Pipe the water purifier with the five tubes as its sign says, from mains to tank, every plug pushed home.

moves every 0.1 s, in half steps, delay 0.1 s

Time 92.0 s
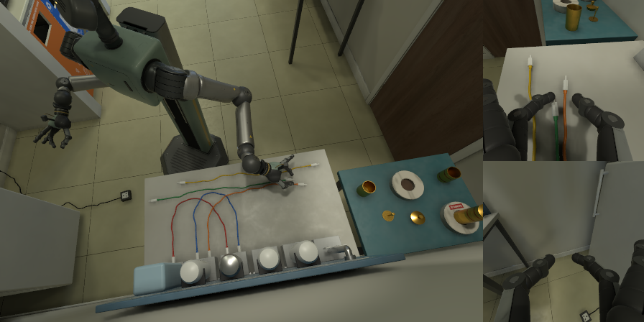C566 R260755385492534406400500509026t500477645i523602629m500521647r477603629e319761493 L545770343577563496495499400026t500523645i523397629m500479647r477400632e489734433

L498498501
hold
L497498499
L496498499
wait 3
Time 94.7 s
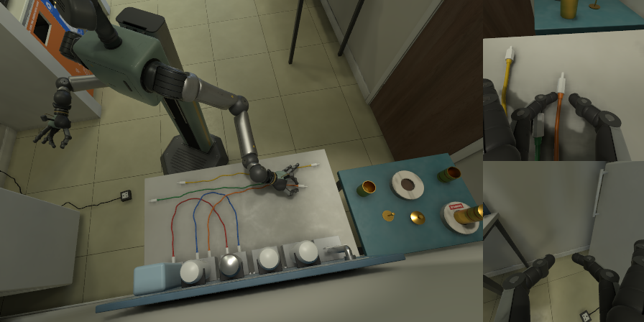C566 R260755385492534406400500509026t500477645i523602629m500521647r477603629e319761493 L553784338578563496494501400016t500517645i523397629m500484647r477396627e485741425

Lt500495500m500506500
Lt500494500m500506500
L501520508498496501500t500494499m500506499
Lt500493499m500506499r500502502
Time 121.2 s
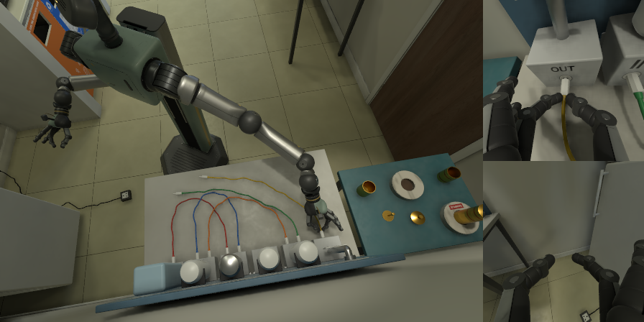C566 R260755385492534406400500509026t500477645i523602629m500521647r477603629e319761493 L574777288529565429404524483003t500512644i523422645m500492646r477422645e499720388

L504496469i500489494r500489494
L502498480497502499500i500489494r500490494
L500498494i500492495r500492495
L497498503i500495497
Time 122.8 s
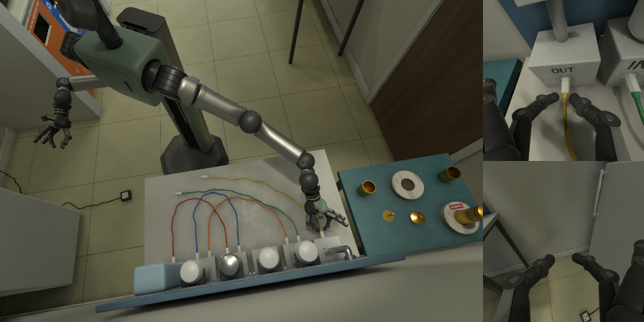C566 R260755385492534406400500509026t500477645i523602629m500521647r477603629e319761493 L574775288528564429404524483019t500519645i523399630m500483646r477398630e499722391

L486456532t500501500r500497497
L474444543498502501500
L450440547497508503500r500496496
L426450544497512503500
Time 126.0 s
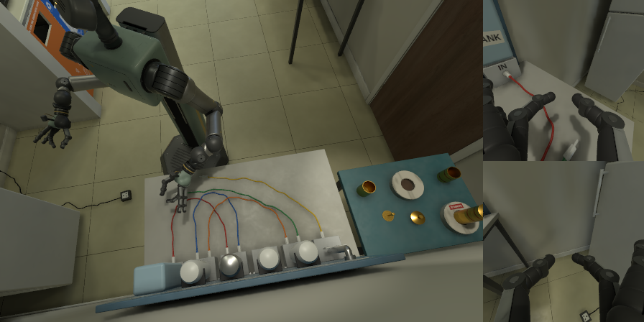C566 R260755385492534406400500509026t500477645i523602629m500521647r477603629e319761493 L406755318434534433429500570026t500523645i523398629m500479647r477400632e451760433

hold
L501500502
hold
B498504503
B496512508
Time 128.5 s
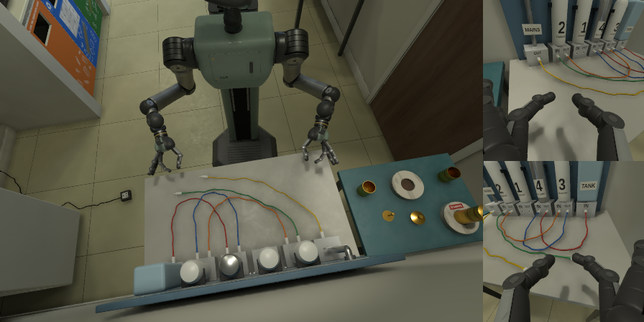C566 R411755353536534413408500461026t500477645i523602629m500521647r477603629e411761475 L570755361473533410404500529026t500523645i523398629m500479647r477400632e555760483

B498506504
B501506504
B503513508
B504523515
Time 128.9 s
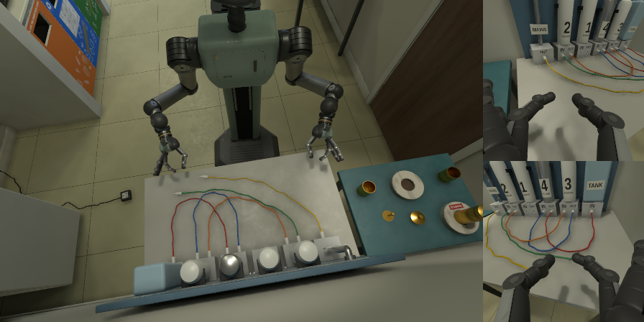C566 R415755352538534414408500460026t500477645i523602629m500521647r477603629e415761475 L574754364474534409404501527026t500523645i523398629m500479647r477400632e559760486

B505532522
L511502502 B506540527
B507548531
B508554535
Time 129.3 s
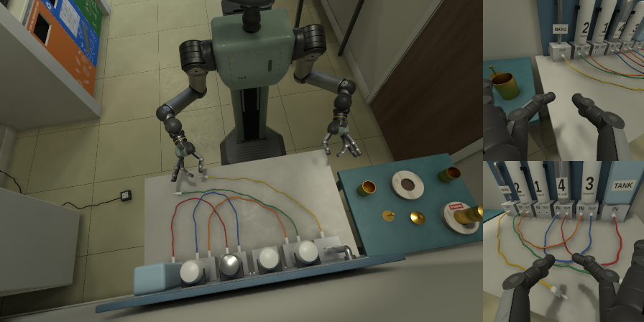C566 R440755346544534417412500453026t500477645i523602629m500521647r477603629e428761469 L597755368481534408402500520026t500523645i523398629m500479647r477400632e571760489

B508560540
B509563543
B509566545
B509568546
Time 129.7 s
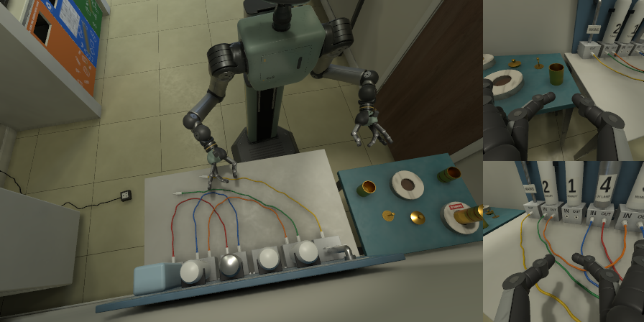C566 R481755339554534423418500443026t500477645i523602629m500521647r477603629e453761461 L635755381492534406400500508026t500523645i523398629m500479647r477400632e593760497

B509569546
B510568546
B509566545
B509563542
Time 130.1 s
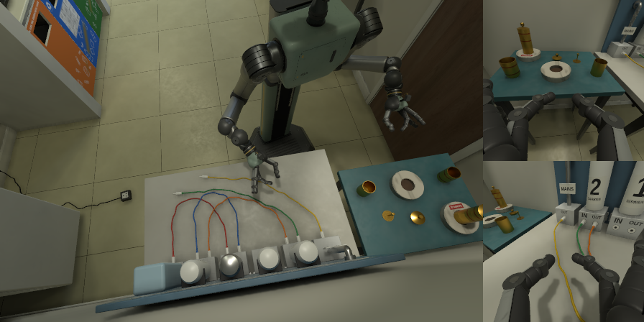C566 R529755338564534431427500432026t500477645i523602629m500521647r477603629e484761455 L676755401505534406400500494026t500523645i523398629m500479647r477400632e618760510

B508557538
B508551535
B507546532
B506538526
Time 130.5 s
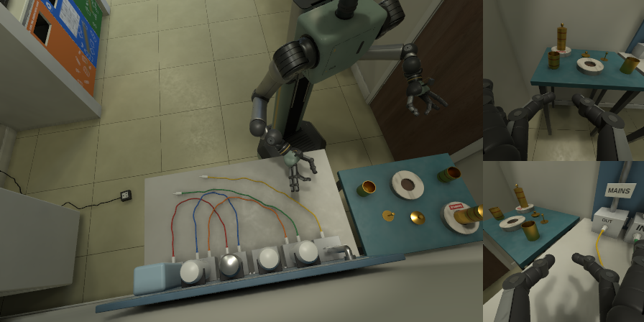C566 R569755343571534439435500424026t500477645i523602629m500521647r477603629e512761453 L707755422516534407401500483026t500523645i523398629m500479647r477400632e638760524

B504529520
B503521514
B502512508
hold
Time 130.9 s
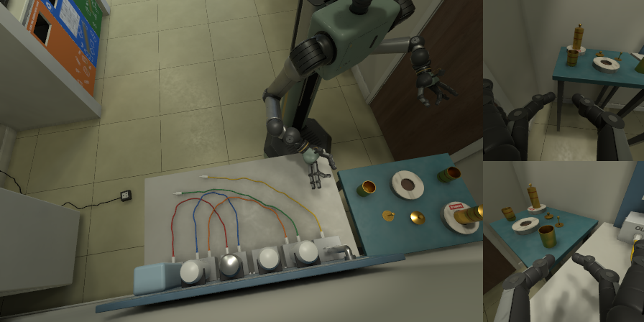C566 R588755346575534443439500421026t500477645i523602629m500521647r477603629e526761453 L721755433521534408403500478026t500523645i523398629m500479647r477400632e647760532

hold
hold
hold
hold
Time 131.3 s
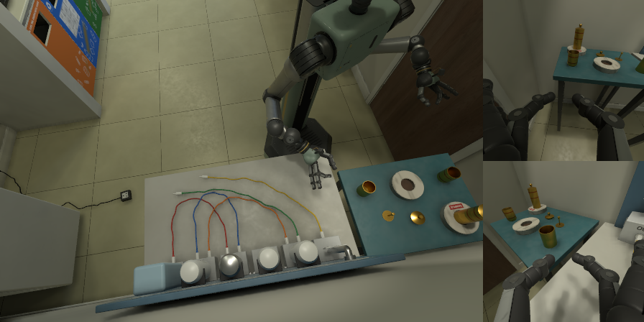C566 R587755346575534443440500420026t500477645i523602629m500521647r477603629e527761453 L721755433521534408403500477026t500523645i523398629m500479647r477400632e648760533

R489502498499500503500
R470506491496500506500
R445510483493500511500
R426514477492502513500
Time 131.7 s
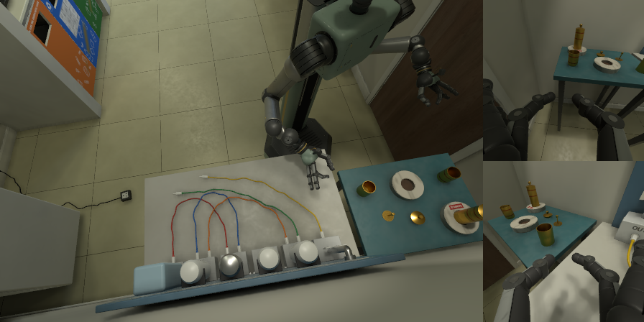C566 R583756345574535442440496420026t500477645i523602629m500521647r477603629e526760453 L721755433521534408403500477026t500523645i523398629m500479647r477400632e648760533

R414512470493506515500
R408510466495510516500
R408508460501516516500
R410508455507526514500e476490479
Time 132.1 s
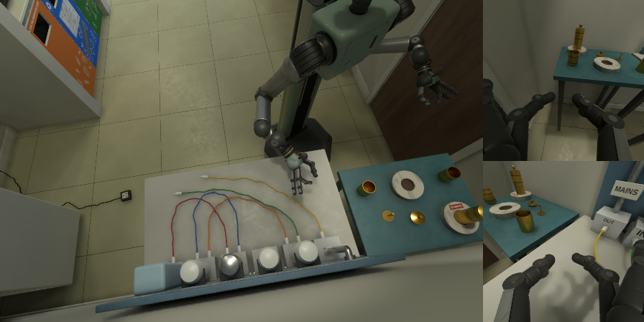C566 R564759338566541437436486424026t500477645i523602629m500521647r477603629e517757452 L721755433521534408403500477026t500523645i523398629m500479647r477400632e648760533

R414510451513538513500e489498480
R415510449517550513500e495500480
R414506451515558514500e502504480
R413500456510560518500e508508480
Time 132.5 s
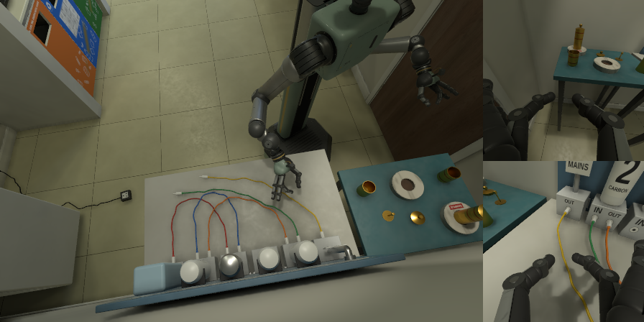C566 R544761327541554426418486445026t500477645i523602629m500521647r477603629e513755447 L721755433522534408403500477026t500523645i523398629m500479647r477400632e648760533

R412492465505558521500e511510482
R409484474502552525500e514508485
R406482484500546525500
R406484490500542523500
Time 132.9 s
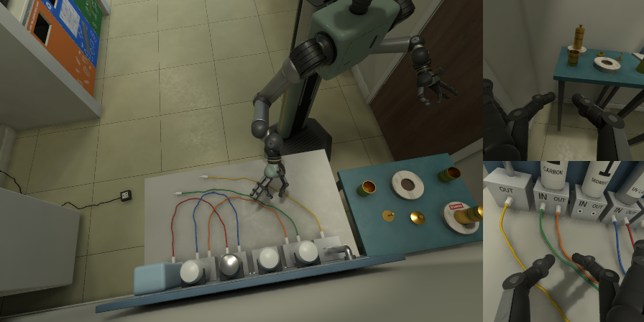C566 R523759320500559420405474481026t500477645i523602629m500521647r477603629e514757443 L721755433522534408403500477026t500523645i523398629m500479647r477400632e648760533

R402492498498546513500
R401500507498554501500e489490529
R407508519494560487500e450468538
R415510525487564479500e428452537
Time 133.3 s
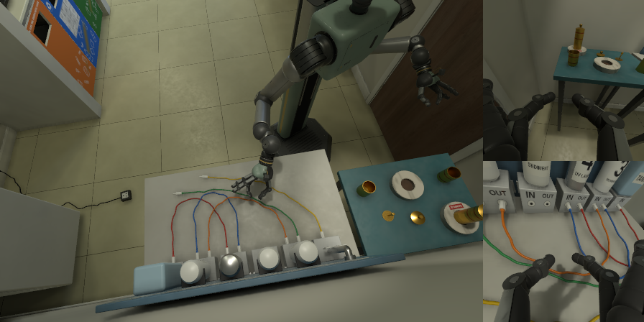C566 R502758321469559425406470516026t500477645i523602629m500521647r477603629e516757446 L721755433522534408403500477026t500523645i523398629m500479647r477400632e648760533

R416510531482562479500e406432528
R414506534480558484500e388412513
R410502533481554494500e377390485
R405498532489550504500
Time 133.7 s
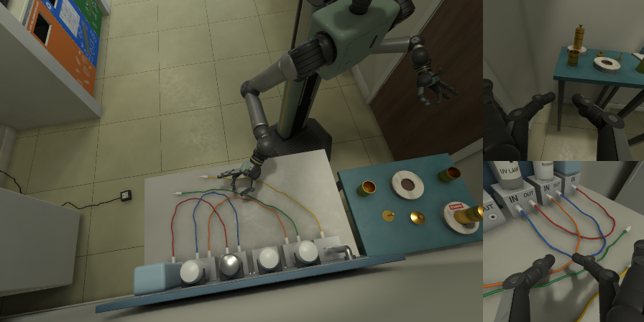C566 R483760327446555436419488558026t500477645i523602629m500521647r477603629e499745452 L721755433521534408403500477026t500523645i523398629m500479647r477400632e648760533

R407504532496554506500
R410514535500562500500
R429518539499570492500
R446518546495574487500
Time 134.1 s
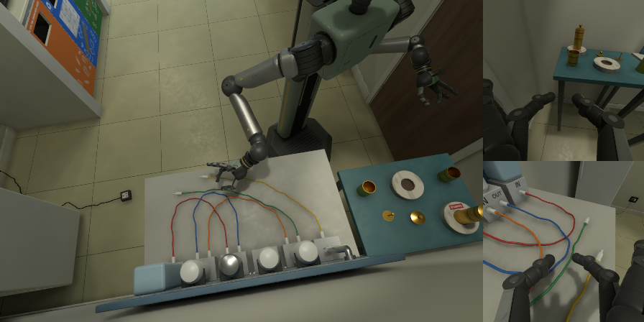C566 R463763335425554462450491586026t500477645i523602629m500521647r477603629e479722439 L721755433522534408403500477026t500523645i523398629m500479647r477400632e648760533

R466514548495572487500e498484444
R481512544494564487500e504500463
R491506537493552492500e505502471
R498502526496536495500
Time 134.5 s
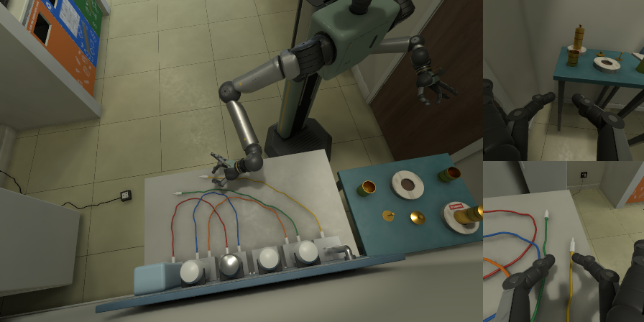C566 R457767346421561498497499600026t500477645i523602629m500521647r477603629e477717427 L721755433522534408403500477026t500523645i523398629m500479647r477400632e648760533

R501500515499522496500
hold
R501498504
hold
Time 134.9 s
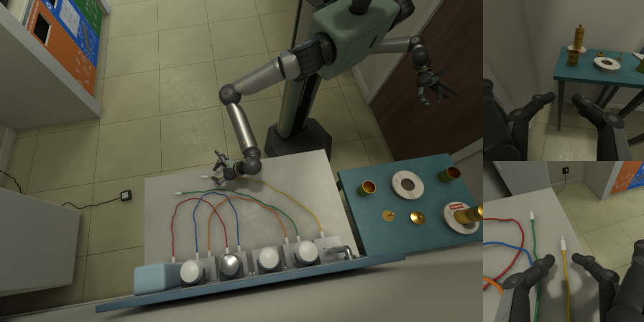C566 R457768348423563508511500599026t500477645i523602629m500521647r477603629e477718423 L721755433522534408403500477026t500523645i523398629m500479647r477400632e648760533

hold
hold
R492508503t500502500m500498500
R484522503500498500500t500503499i500499501m500495499r500499501
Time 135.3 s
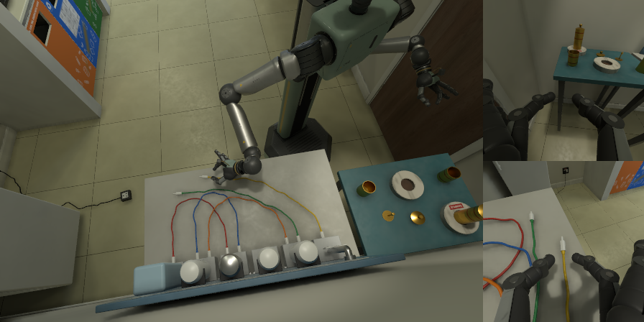C566 R456768348423563508510500599026t500477645i523602629m500521647r477603629e477718424 L721755433522534408403500477026t500523645i523398629m500479647r477400632e648760533

R474538505t500510497i500496504m500485495r500495504
R470548504500496500500t500502500i500501500m500498500r500500501
R474548505i500501499m500503502r500501499
R482544504m500507502
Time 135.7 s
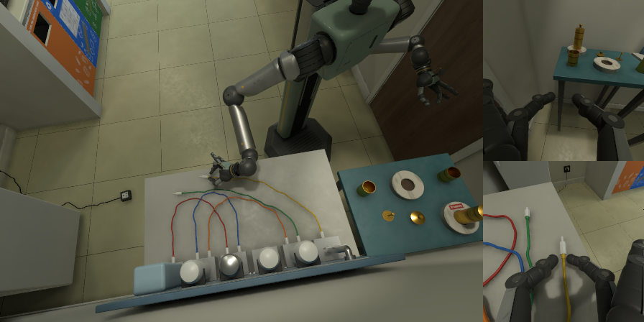C566 R450777349423563507509499600014t500482644i523602630m500513645r477601631e480724426 L721755433522534408403500477026t500523645i523398629m500479647r477400632e648760533

R492536503498498501500t500498501i500502498
R497530503t500501500i500502498m500498500
R499518504t500503501m500495500
hold
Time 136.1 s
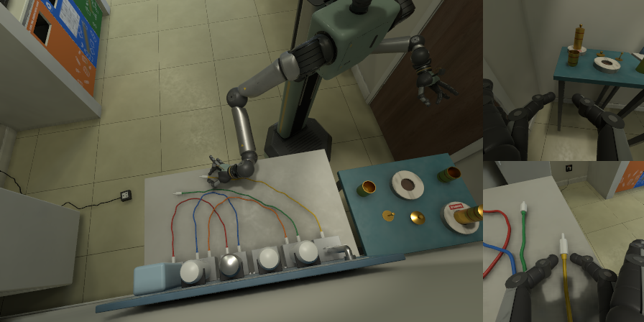C566 R448782349422562505508502600017t500483644i523600631m500517646r477602629e484730428 L721755434521534408403500477026t500523645i523398629m500479647r477400632e648760533

Rt500503501m500495500
Rt500504500m500495500
Rm500495500
Rt500504500m500495500
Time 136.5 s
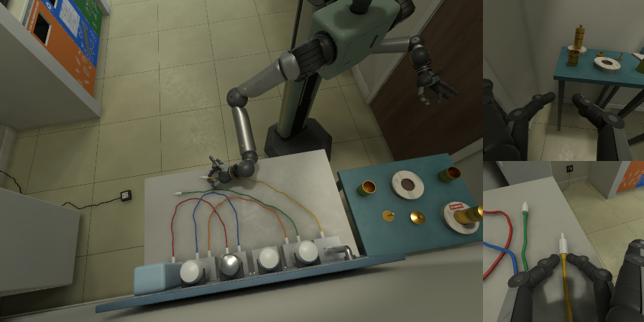C566 R449782348422562504508503600009t500485644i523600632m500511647r477602629e484730428 L721755434521534408403500477026t500523645i523398629m500479647r477400632e648760533

Rm500495500
Rm500495500
Rt500503499m500495498
Rt500511495i500500499m500482491r500496503
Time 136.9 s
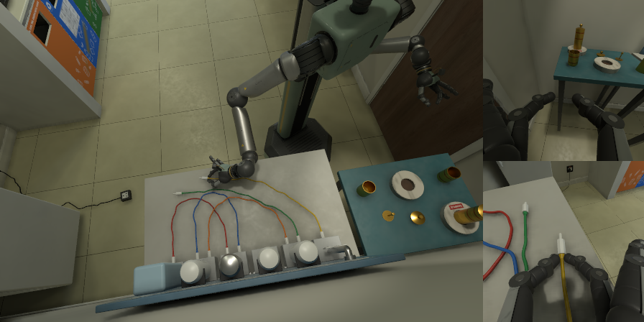C566 R449782348422562504508503600005t500485645i523600632m500508647r477602629e484730428 L721755434521534408403500477026t500523645i523398629m500479647r477400632e648760533

Rt500519491i500497502m500472483r500494505
Rt500522490i500495504m500470481r500494505
Ri500495504r500494505
Ri500497502r500493505
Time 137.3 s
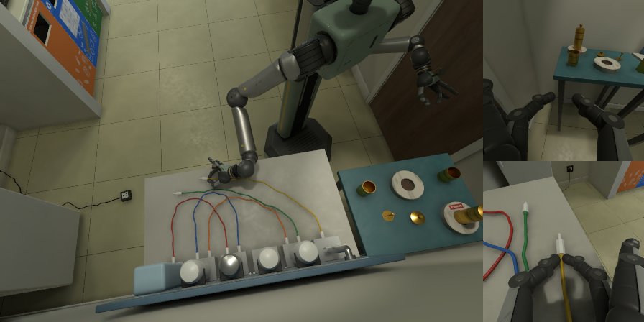C566 R448782348422562504508503600002t500486644i523593637m500505646r477597634e484730428 L721755434521534408403500477026t500523645i523398629m500479647r477400632e648760533

Ri500498502r500493504
Ri500498501r500493504
R499516511i500498501r500493504
R499510511
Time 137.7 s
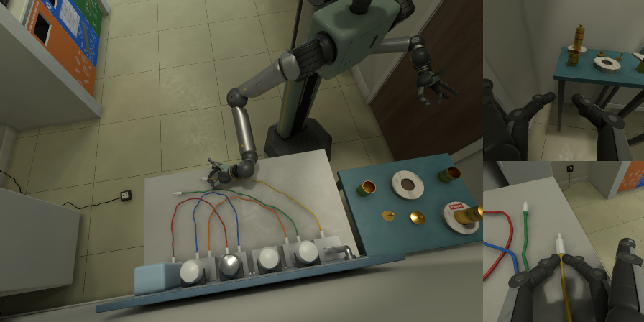C566 R448782348422562504508503600002t500486644i523588640m500505646r477588639e484730428 L721755434521534408403500477026t500523645i523398629m500479647r477400632e648760533

R499500511r500494503
R499486509506498498500r500494503
R501470502504492499500
R517450488503478501500t500515494m500478488r500496502
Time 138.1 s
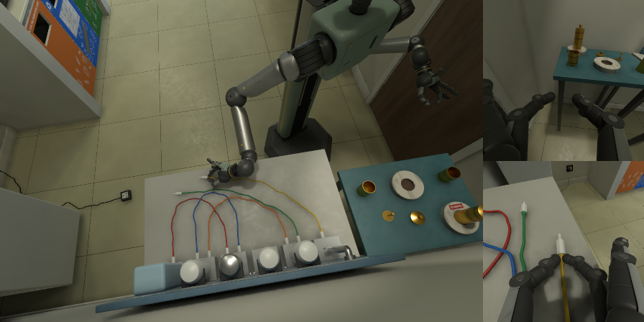C566 R448781349422562505506500600001t500487644i523584643m500506646r477581643e483729428 L721755433522534408403500477026t500523645i523398629m500479647r477400632e648760533

R536440475505466502500t500509496i500504498m500486493r500496502
R553446458506454504500
R563458444506446506500t500510496
R570474440506444506500t500511496m500484492
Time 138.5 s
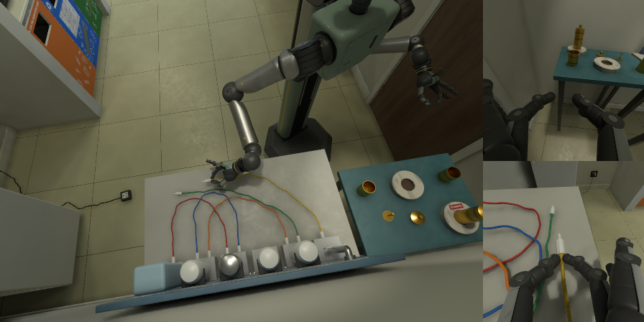C566 R457769341422561484478496597002t500486645i523587641m500506647r477577645e480724431 L721755433522534408403500477026t500523645i523398629m500479647r477400632e648760533

R572484437506444506500t500513495m500481490r500501500
R573494437506444504500t500515494m500479488
R577500435506442504500t500517492m500476485
R577500435506442504500t500519491m500473483e579594532
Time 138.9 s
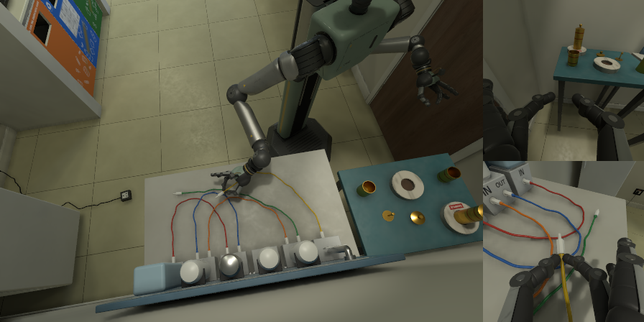C566 R472766326432559456440490579002t500487645i523588641m500506646r477578645e484730434 L721755433522534408403500477026t500523645i523398629m500479647r477400632e648760533

R575500434506442504500t500521490m500470481r500499500
R575500434506442504500
R577500434506442504500e617584489
R577502434506442504500e603562469
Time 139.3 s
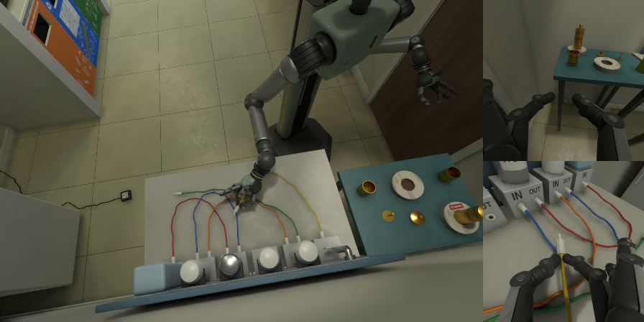C566 R488766311452559434414483547001t500487645i523588641m500506646r477577645e504751437 L721755433522534408403500477026t500523645i523398629m500479647r477400632e648760533

R575506434506442504500e587542451
R573510441505448502500e561524445
R571516448505452502500e536510445
R562520453505460502500e517500450
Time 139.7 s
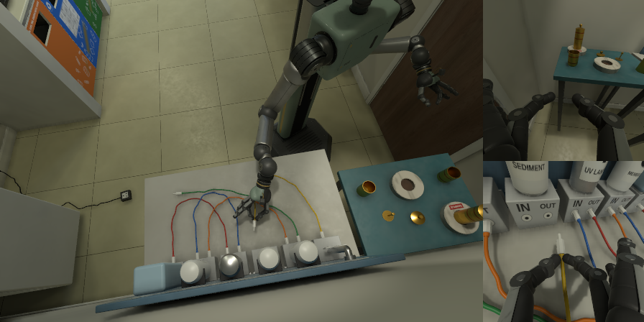C566 R504767296479560423403477509001t500487645i523588641m500506646r477577645e521760427 L721755433522534408403500477026t500523645i523398629m500479647r477400632e648760533

R553518458503468501500e506494456
R536514464502480499500
R519508470t500518491m500473484
R507502483500498500500t500516492m500476486
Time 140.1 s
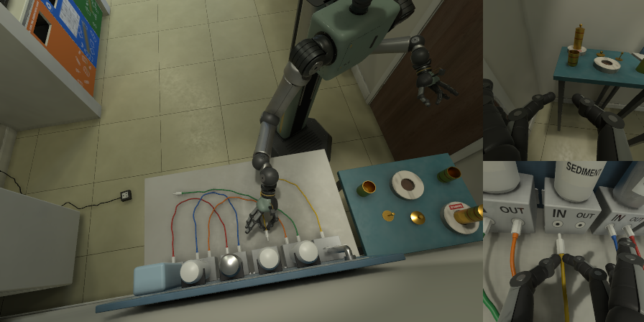C566 R514771287494562422404476489001t500487645i523588641m500506646r477577645e523759417 L721755433522534408403500477026t500523645i523398629m500479647r477400632e648760533

Rt500510496i500499500m500485492r500499501
Rm500486493
Rt500510496i500499501
Ri500496502r500501500
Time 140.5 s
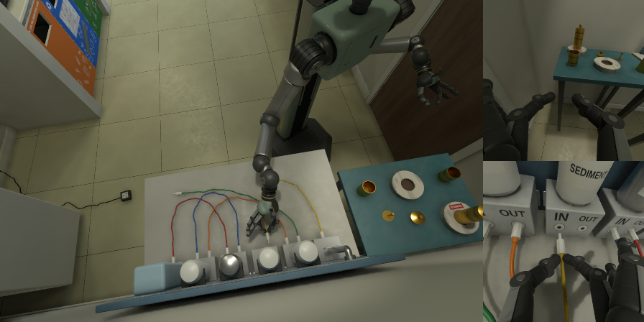C566 R515772285494562422404476488002t500487645i523587641m500506647r477577646e523759415 L721755433522534408403500477026t500523645i523398629m500479647r477400632e648760533

hold
Ri500501499
hold
R499496503
